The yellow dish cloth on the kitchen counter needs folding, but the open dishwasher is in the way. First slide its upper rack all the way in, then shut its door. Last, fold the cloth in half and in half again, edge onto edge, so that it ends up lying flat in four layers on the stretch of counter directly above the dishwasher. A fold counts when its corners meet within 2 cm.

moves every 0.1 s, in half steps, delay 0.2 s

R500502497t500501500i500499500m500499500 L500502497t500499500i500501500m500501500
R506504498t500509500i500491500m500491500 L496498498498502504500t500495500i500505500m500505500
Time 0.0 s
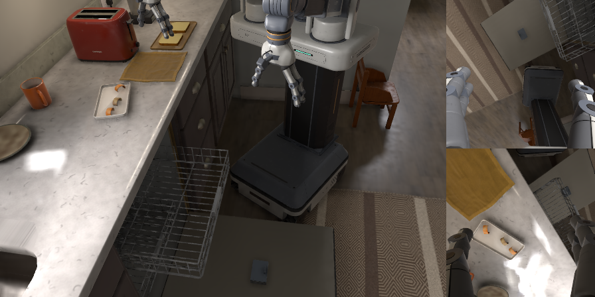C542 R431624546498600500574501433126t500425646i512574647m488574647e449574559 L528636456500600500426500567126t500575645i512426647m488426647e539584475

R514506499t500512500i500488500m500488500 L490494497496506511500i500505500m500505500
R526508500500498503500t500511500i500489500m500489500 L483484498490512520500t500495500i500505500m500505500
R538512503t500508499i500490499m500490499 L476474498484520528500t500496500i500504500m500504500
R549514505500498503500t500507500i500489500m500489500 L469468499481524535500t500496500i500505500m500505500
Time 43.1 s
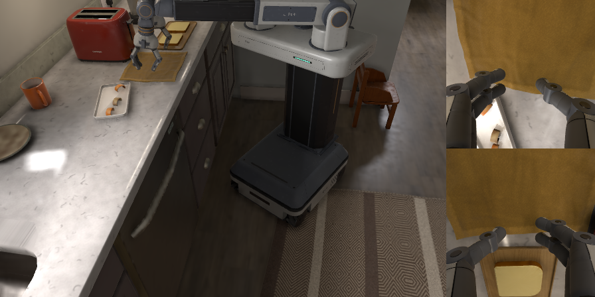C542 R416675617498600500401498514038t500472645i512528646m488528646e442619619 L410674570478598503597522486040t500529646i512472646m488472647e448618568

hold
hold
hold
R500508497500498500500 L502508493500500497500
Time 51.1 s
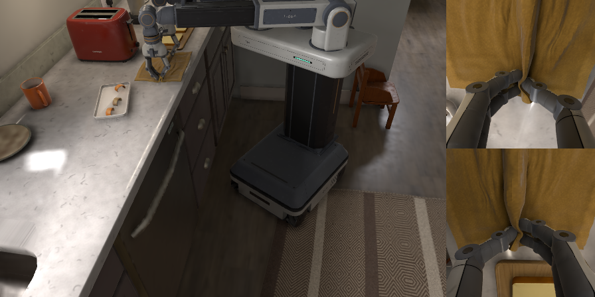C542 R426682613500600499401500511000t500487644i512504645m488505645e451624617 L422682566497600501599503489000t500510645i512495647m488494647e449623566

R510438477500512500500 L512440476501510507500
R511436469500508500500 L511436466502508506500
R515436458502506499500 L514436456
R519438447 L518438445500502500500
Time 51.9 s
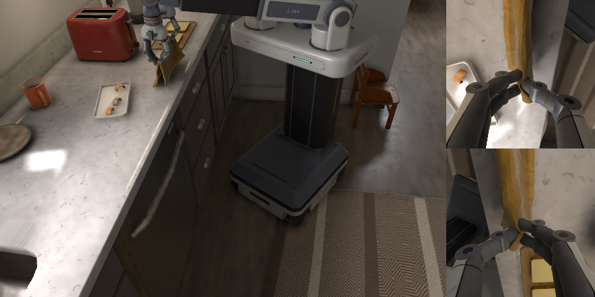C542 R433657596500600500402500520000t500487644i512504645m488505645e455605603 L428657549492600502598509480000t500510645i512495647m488494647e458602551

R544502410 L532502411
R544506410 L534506410
R545508409 L533508409
R544510410 L533510409
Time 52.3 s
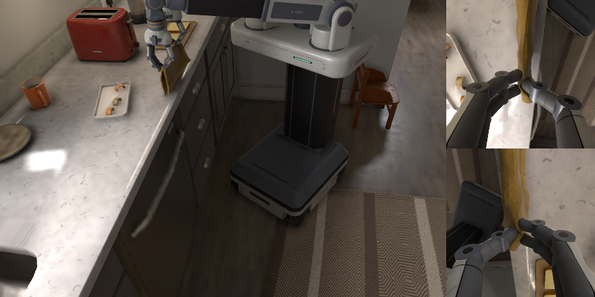C542 R442656578499600500402499520000t500487644i512504645m488505645e462604589 L435656531492600502598509480000t500510645i512495647m488494647e464602535

R540510415 L530508415
R535508425 L526506426
R527506443 L519506447
R517506464 L513506465
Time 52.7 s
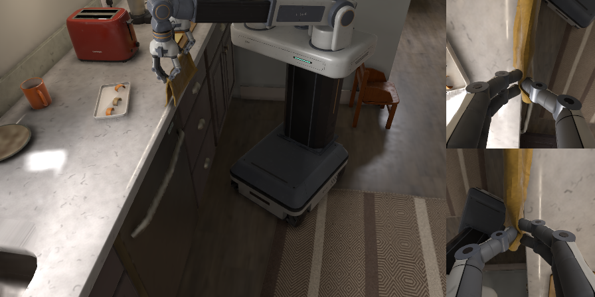C542 R451657560499600500402499520000t500487644i512504645m488505645e468604575 L442657514492600502598509480000t500510645i512495647m488494647e469603521

R508506484 L506504482
hold
hold
hold
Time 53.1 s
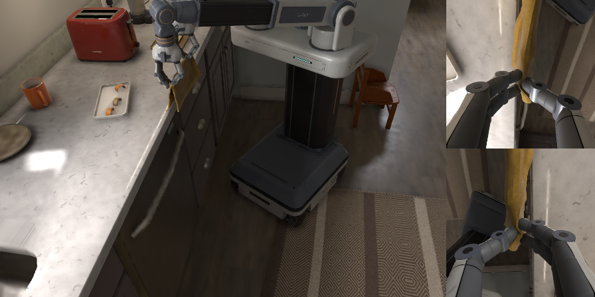C542 R453657556500600500402500520000t500487644i512504645m488505645e470605571 L444658509492600502598509480000t500510645i512495647m488494647e471603517

R500502497 L499502496
hold
hold
hold
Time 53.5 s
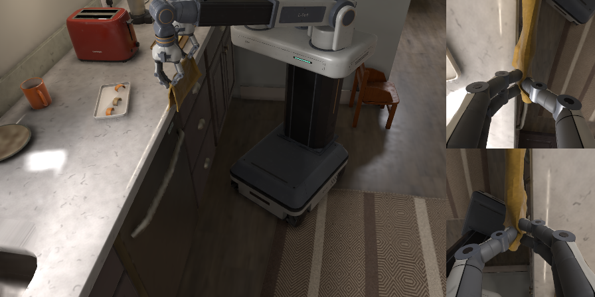C542 R453657556500600499402500520000t500487644i512504645m488505645e470605571 L444657509492600502598508480000t500510645i512495647m488494647e471603517

hold
hold
hold
hold
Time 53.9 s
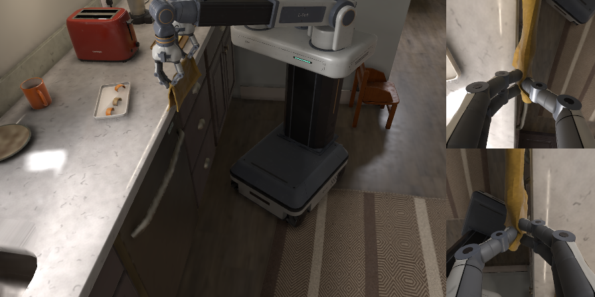C542 R453657556500600499402500520000t500487644i512504645m488505645e470605571 L444657509492600502598508480000t500510645i512495647m488494647e471603517

hold
hold
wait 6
R503512498 L502512496499500498500
R503524498 L502524496498500494500
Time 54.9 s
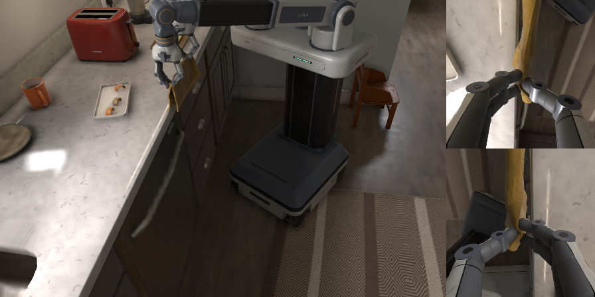C542 R453657556500600499402500520000t500487644i512504645m488505645e470605571 L444657509492600502598508480000t500510645i512495647m488494647e471603517

R500536497 L500538497499500493500
R494546499 L495546497499500496500
R483548501501500502500 L482546499500500503500
R470544503 L470544503503500510500
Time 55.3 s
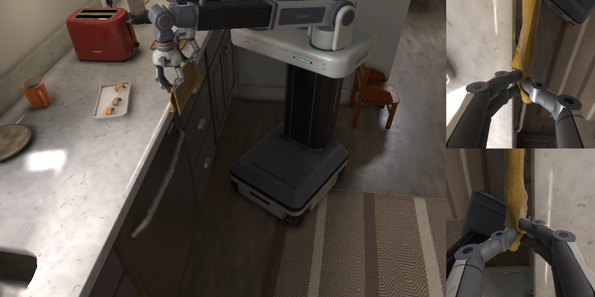C542 R453664556500600500402500520000t500487644i512504645m488505645e470610571 L444664509496600501598505480000t500510645i512495647m488494647e469609518

R455534507502500506500 L457534506504500518500
R446526509502500509500 L448526508506500523500
R442520510502500509500 L443520509505500526500
R440516511502500509500 L443516509504500525500
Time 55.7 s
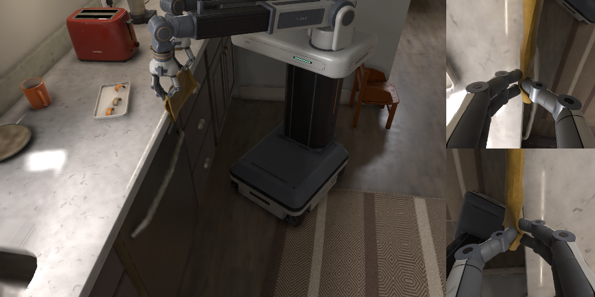C542 R444671557496600501402496520000t500487644i512504646m488505645e465616572 L435672511484599503597516480000t500510645i512495647m488494647e467615518

R440514511501500507500 L443514509506500523500
R440514511501500504500 L443514509506500523500
R443514509 L448514508504500522500
R448514508 L452514507505500519500
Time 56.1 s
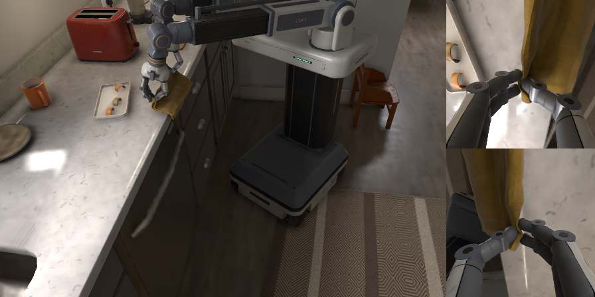C542 R431674560492600501402492520000t500488644i512504646m488505645e456618573 L422674514467594507592533481000t500510645i512494647m488494647e465620519

R452514507 L458516505504500518500
R457514506 L462516504504500515500
R462514507 L468514505501500512500
R468512505 L474512503502500509500
